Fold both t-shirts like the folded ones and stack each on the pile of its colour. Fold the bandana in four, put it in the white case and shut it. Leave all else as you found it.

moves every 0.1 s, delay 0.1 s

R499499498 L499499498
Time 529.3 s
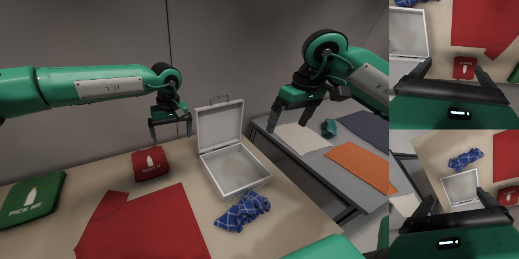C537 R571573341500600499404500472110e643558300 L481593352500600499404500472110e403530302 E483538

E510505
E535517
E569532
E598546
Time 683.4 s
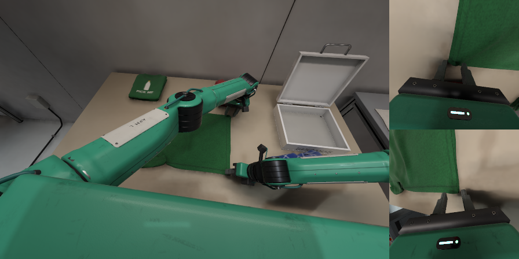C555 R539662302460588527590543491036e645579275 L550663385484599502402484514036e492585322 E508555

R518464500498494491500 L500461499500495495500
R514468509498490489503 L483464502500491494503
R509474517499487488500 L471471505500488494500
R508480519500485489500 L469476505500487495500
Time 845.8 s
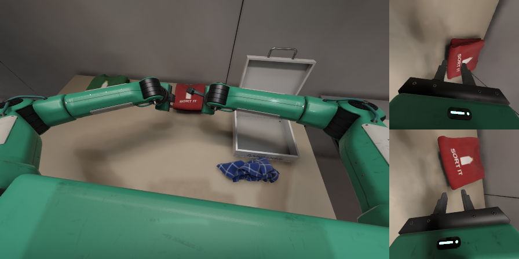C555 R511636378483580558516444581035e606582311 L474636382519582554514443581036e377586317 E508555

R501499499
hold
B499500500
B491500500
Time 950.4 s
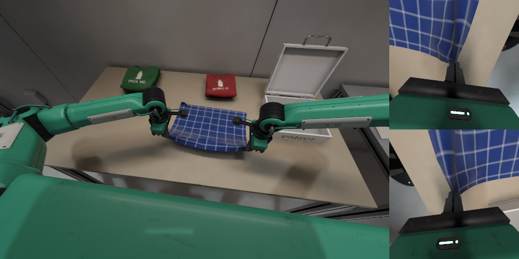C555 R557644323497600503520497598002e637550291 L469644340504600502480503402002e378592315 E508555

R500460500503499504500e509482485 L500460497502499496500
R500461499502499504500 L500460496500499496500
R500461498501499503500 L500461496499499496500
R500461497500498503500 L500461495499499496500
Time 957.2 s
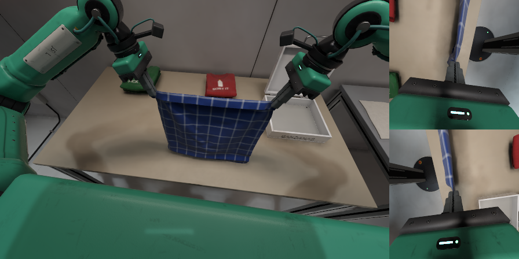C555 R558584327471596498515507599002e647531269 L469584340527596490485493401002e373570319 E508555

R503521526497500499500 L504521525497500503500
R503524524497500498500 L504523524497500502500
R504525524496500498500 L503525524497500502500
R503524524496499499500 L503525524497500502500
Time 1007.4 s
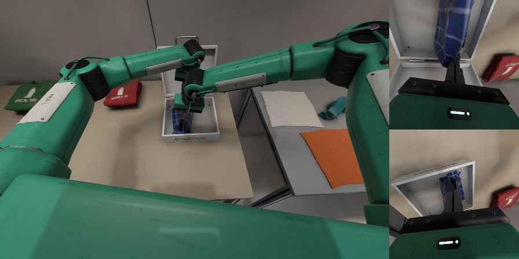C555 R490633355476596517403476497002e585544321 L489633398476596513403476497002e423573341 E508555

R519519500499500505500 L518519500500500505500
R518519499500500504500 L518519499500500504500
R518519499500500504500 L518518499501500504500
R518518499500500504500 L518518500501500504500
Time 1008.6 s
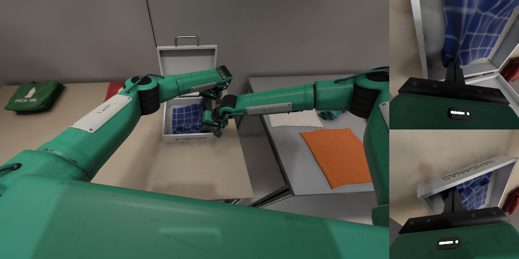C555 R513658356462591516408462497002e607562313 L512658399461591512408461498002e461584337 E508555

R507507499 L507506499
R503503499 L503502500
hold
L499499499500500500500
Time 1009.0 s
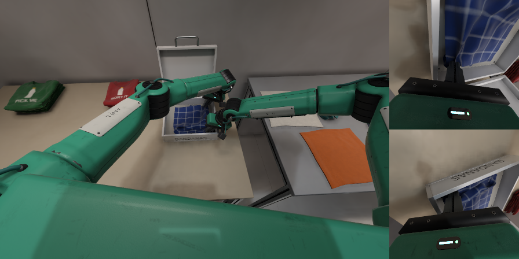C555 R516662356461591516408461497002e610564312 L515662399461591513408461497002e468585334 E508555

hold
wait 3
R499499499
R498499499
hold
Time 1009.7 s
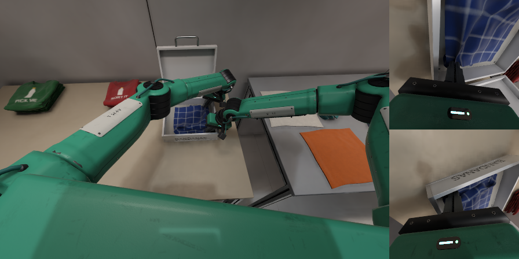C555 R517662356461591516408461497002e610564312 L516662399461591512408461497002e468585334 E508555

hold
hold
hold
Re502508498
Re507519494
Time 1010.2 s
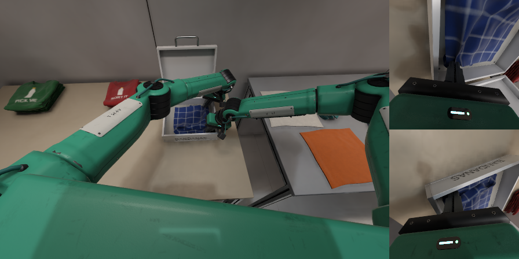C555 R516662356461591516408461497002e609564312 L516662399461591512408461497002e468585334 E508555

Re510530490
Re510534488
Re507534488
R499500499e506534487
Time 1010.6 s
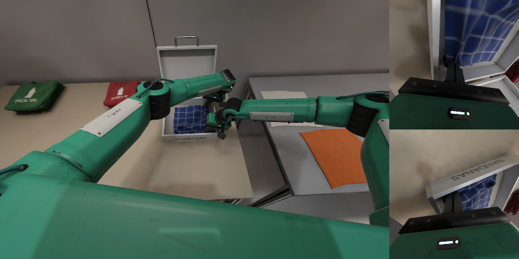C555 R516662356461591516408461497002e613574308 L516662399461591512408461497002e468585334 E508555

R498497500e503527490 L497496499
R495490499500500499500e498511498 L494490499500500499500
R490481498500500498500 L489481498500500497500
R484473498500500496500 L483473498501500496500
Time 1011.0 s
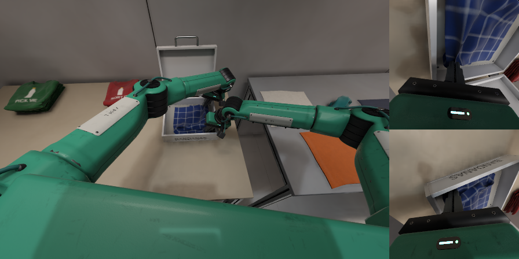C555 R515659356462591516408462497002e614584304 L514659399462592513408462497002e465584335 E508555

R479468498500500495500 L479467498500500495500
R478466498500500495500 L478465498500500495500e461489508
R479466498500500494500 L478466498500499494500
R479466498501500494500 L479467498500499494500
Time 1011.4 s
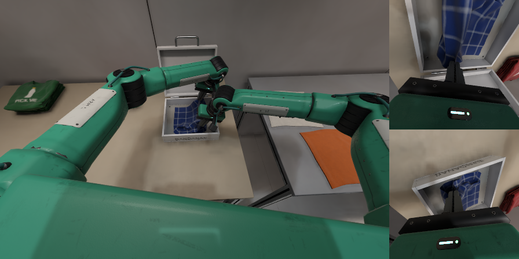C555 R507646356468593516405468497002e609577310 L507646399469594513405469497002e449579340 E508555

R478467498501500494500 L478467498500500494500
R478468497500500494500 L478467498500500494500
R478468498500500494500 L477467498500500494500
R478467498500500494500 L477467498500500494500
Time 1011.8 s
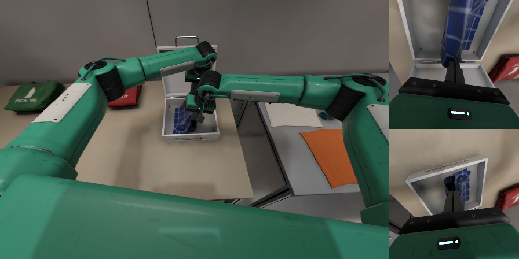C555 R498633356477596516403477497002e600568316 L498632399477596514403477497002e433574342 E508555

R478467498500500494500 L478467498500500494500
R479466497500500494500 L480466498500500494500
R481466497500500494500 L481466498500500494500
R482465498501500495500 L481465498500500495500
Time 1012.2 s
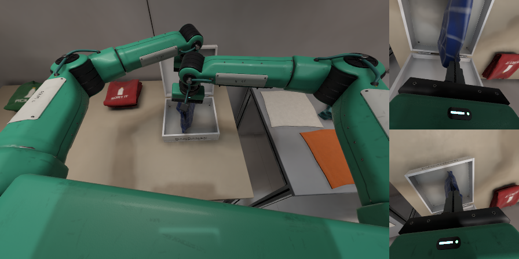C555 R489619355486598516401486497002e588558321 L489619398486598514401486497002e419568341 E508555

R481466498501500495500 L480465498500500495500
R479467497500500495500 L479467498500500495500
R475471497500500495500 L475471498500500495500
R470478497500500495500 L470478497500500496500
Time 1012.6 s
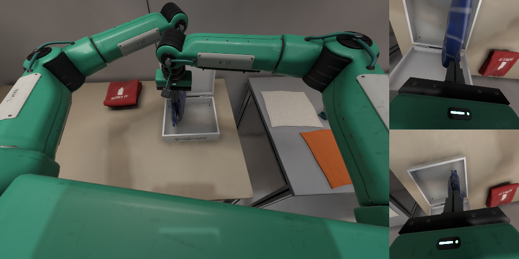C555 R481605355493598517400493497002e576548323 L480605398493599514400494497002e408563339 E508555

R466485497500500496500 L466484497500500496500
R464490497501500497500 L463490497500500497500
R463493496 L462493497500499498500
R462495496500500499500 L462495496
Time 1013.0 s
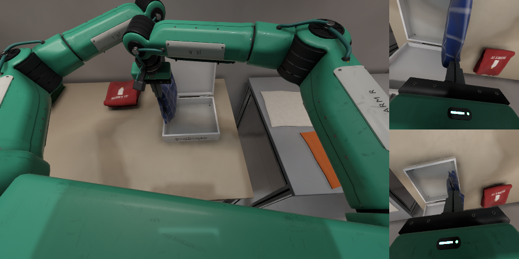C555 R466599355499599517400499497002e560543324 L465599398499599514400499497002e395561334 E508555

R463500496 L464500496501500499500
R465508496 L465508497
R469516497 L469516497500500500500
R475520498 L475520497
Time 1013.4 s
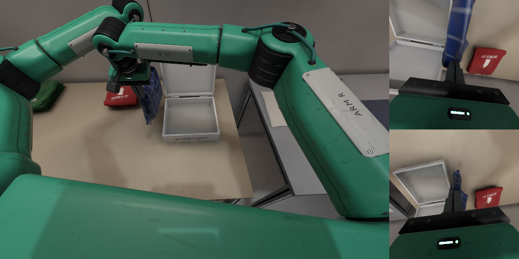C555 R450601354500599517400500497002e543544322 L449601397500599514400501497002e384562327 E508555

R482520498 L482519498
R489516498 L488515498
R494510498 L493510498
R498504498
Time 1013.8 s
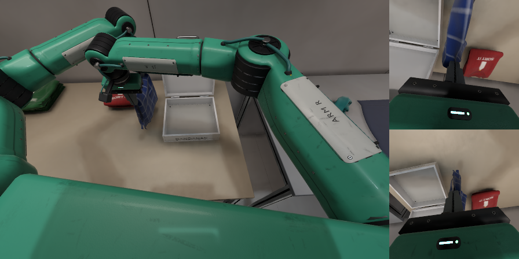C555 R443609354499599517400500497002e534548320 L442609397500599514400500497002e378565322 E508555

hold
L501499499
hold
hold
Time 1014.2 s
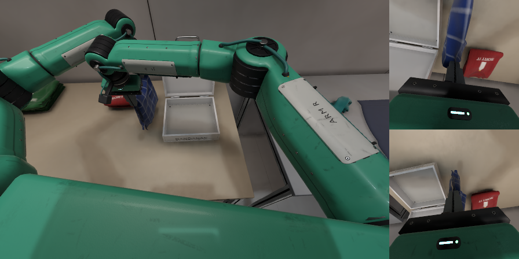C555 R442610354499599517400500497002e533549320 L441610397500599514400500497002e377565322 E508555

hold
R502499498
R503499498
hold
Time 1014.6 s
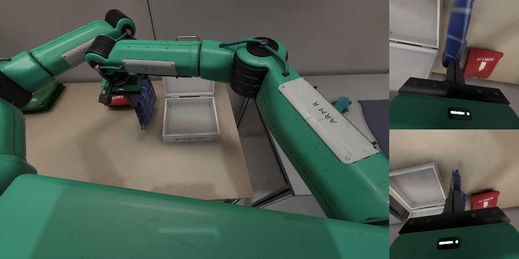C555 R443610354499599517400500497002e533549320 L441610397500599514400500497002e377565322 E508555

hold
R501499499
hold
hold
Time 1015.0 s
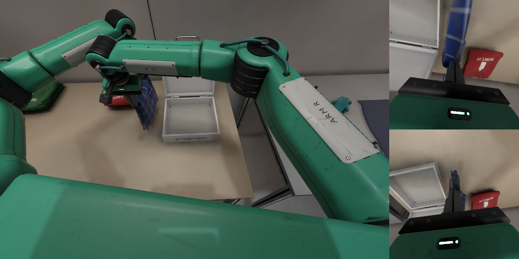C555 R443610354499599517400500497002e533549320 L441610397500599514400500497002e377565322 E508555

hold
hold
hold
hold
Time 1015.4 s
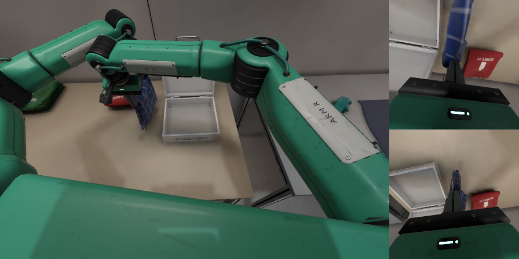C555 R443610354499599517400500497002e533549320 L441610397500599514400500497002e377565322 E508555

hold
hold
hold
hold
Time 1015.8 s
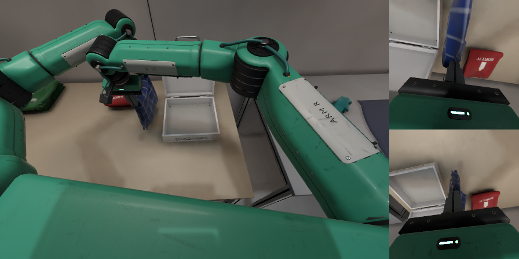C555 R443610354499599517400500497002e533549320 L441610397500599514400500497002e377565322 E508555

hold
hold
hold
R504503498 L504503499500500501500
R508509498500500501500 L508508499500500502500
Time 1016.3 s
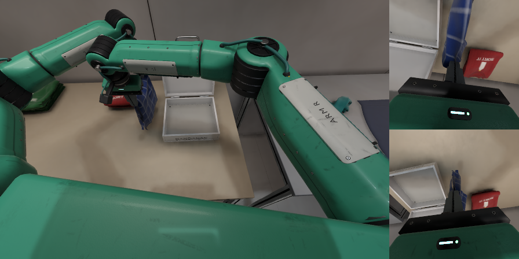C555 R443610354499599517400500497002e533549320 L441610397500599514400500497002e377565322 E508555

R513514499500500503500 L513514499500500502500
R517516500500500503500 L517516500500500503500
R521514500500500503500 L521514500500500504500
R524510499500500503500 L524510500500500503500
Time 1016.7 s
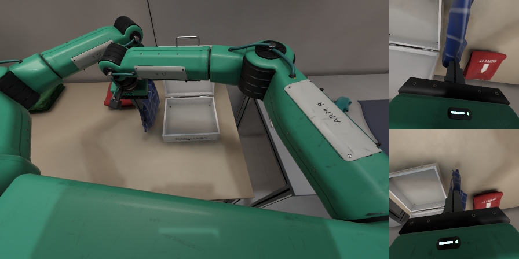C555 R447615354496598517400497497002e540552322 L446615397497599513400497497002e381567324 E508555

R526508499500500504500 L525507500501500503500
R526507500499500503500 L526506500501500503500
R525507500499500503500 L526507500500500503500
R525508500500500503500 L525508500500500503500
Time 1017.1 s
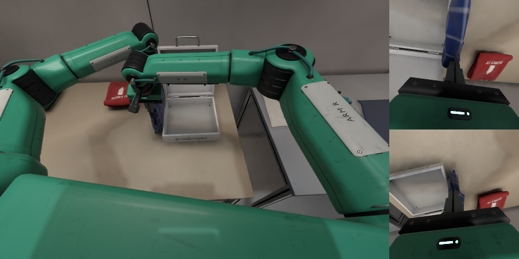C555 R457620354491598517400492497002e552555324 L456620397492599514400492497002e389569330 E508555

R525509499500500503500 L524509500500500504500
R524510499500500503500 L524510500500500504500
R523512500500500504500 L524511500500500503500
R523513500500500504500 L523512500501500503500
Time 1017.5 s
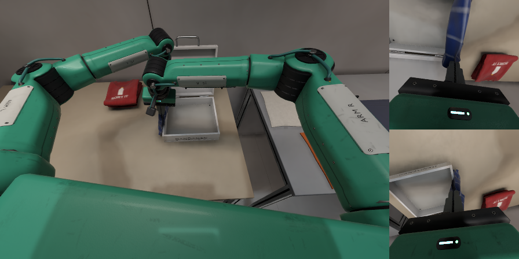C555 R467624354487598517401487497002e565558325 L466624397486598513401487497002e399570334 E508555

R523513500500500503500 L523513500501500504500
R523513499499500503500 L523513499500500504500
R523512499499500504500 L523513499500500503500
R523512500500500504500 L523512500500500503500
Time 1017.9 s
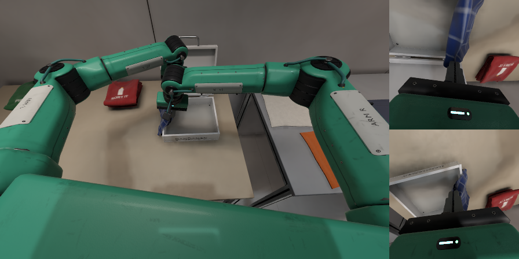C555 R477630355482597516402482497002e576562323 L475630397481597513402482497002e409573338 E508555

R523513500500500504500 L523512500500500504500
R523513500500500504500 L523512500500500504500
R523513500500500504500 L522513500501500504500
R522513499500500504500 L522513500501500504500
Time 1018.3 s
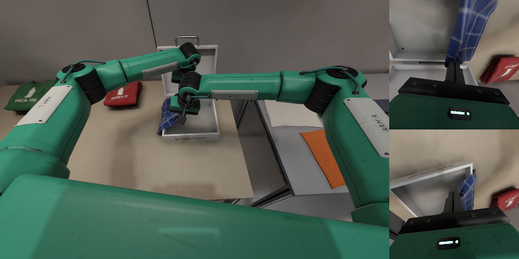C555 R486636355476596516403476497002e587566321 L485636398476596512403476497002e420575340 E508555

R522513499500500504500 L522513500500500504500
R523514500500500503500 L522513500500500503500
R523514500500500503500 L522513500500501503500
R522513500500500503500 L522513500500501503500
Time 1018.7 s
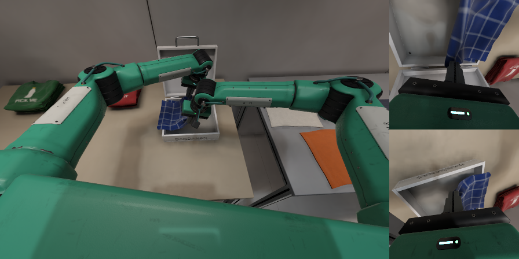C555 R495642355471594516404471497002e597571317 L494642398471595512404471497002e432577341 E508555

R521513499500500503500 L522513499501500503500
R521514500500500503500 L521514499501500503500
R521515500500500503500 L520514500500500503500
R521516500500500503500 L520515500500500503500
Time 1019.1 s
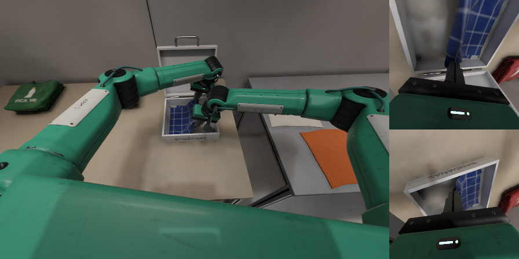C555 R504648355467593516406467497002e606575312 L503648398467593513406467497002e444580340 E508555

R519517500500500503500 L519517500501500503500
R517518499500500502500 L517518499501500502500
R514518499500500502500 L514517499500500502500
R511516500500500502500 L510515500
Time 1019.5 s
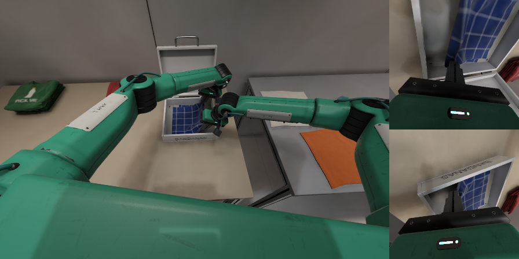C555 R512656356463591516407463497002e613579307 L511656399463592513407463497002e458583338 E508555

R508512500 L507512499501501501500
R505508499500500501500 L504508499501500501500
L501503499
R500501499 L500500499500500500500
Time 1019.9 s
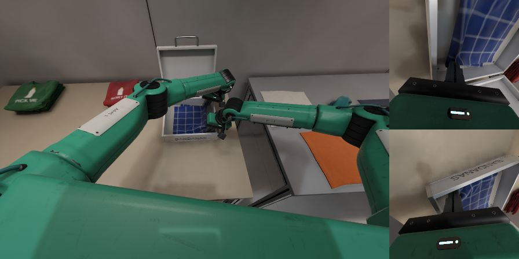C555 R516661356461591516408461497002e615583304 L515661399461591513408461497002e466586335 E508555

L499499499
hold
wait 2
R498499499 L498499498
hold
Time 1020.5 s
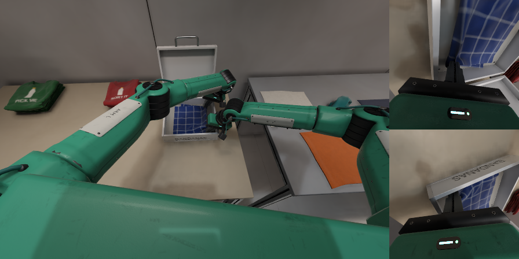C555 R517662356461591516408461497002e616583304 L516662399461591513408461497002e467586334 E508555

R498499499 L497499499
hold
hold
hold
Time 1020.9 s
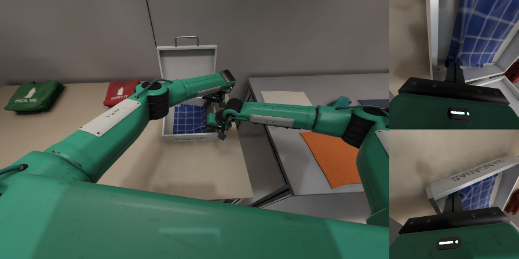C555 R516662356461591516408461497002e615583304 L515662399461591513408461497002e467586334 E508555

R499500499500500499500 L500499498500500499500
R500501498500500498500 L502500498500500498500
R500501497500500497500 L503501497500500497500
R500502497500500496500 L504502497501500496500
R500502497500500496500 L503502497501500496500
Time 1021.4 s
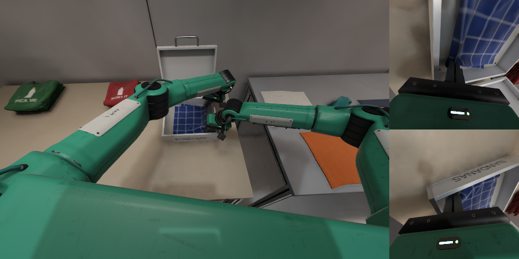C555 R517662356463592516407463497002e615583305 L516662398463592512407463497002e466586334 E508555

R499502497500500496500 L503502497500500496500
R500501497500500497500 L502501498500500497500
R500501498500500498500 L502501498
L501500498500500499500
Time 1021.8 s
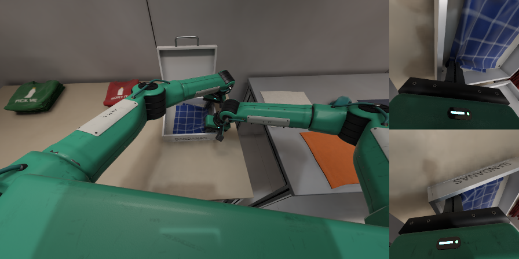C555 R517663355468593516405468497002e613582306 L518663398468594513405468497002e464587335 E508555

hold
hold
hold
R500492499501500498500 L497492499501500498500
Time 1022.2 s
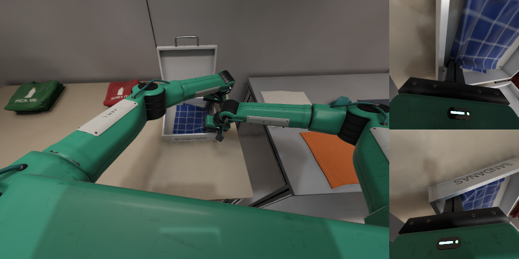C555 R517664355469594516405469497002e613582306 L518663398469594512405469497002e464587335 E508555

R500483499501500496500 L496484499501500496500e484498505
R500474499500500495500 L495474499500500494500
R501468498500500493500e495475509 L495468499500500493500
R501464499500500493500 L496464499501500493500
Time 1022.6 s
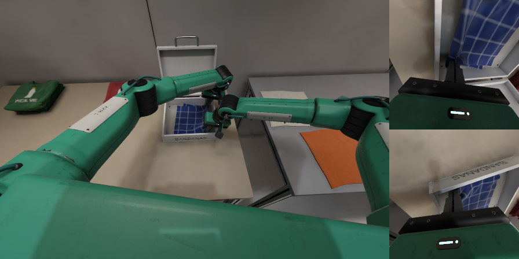C555 R517656355474595517403474497002e612578308 L517656397475596513403475497002e457585337 E508555

R501463499500500493500 L498463499500500493500
R501464499500500493500 L500463499500500493500
R501464499500500493500 L501463500500500494500
R501464499500500493500 L501464499500500494500
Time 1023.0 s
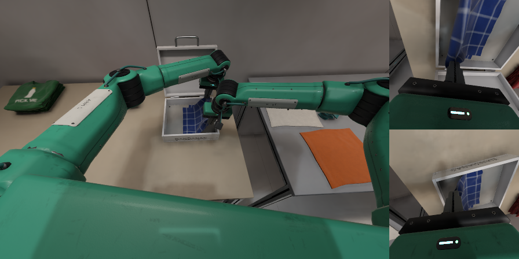C555 R518641355484597517401484497002e611566311 L517641398485598514401485497002e447579340 E508555

R501463499500500494500 L501463499500500494500
R501463499500500493500 L502464499500500493500
R502464499500500493500 L502464499501500493500
R504464499500500493500 L504464499501500493500e495491502
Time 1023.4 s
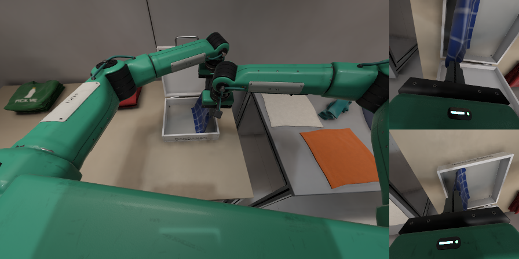C555 R519626355493598517400494497002e608556313 L518626398494599513400494497002e441573342 E508555

R507465499500500494500 L507464499500500494500
R511466499500500494500 L512466499500500494500
R515467499500500494500 L516467500500500494500
R519469500501500493500 L519469500501500494500
